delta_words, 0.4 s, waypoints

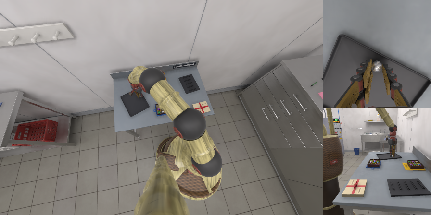R -210 959 495, 0 100 -1, 87 -1 -49, 22. Base. Camera 998, 0 93 36, 100 0 0

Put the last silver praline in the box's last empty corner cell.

R right 48 up 35 near 30 close 3 B500500500
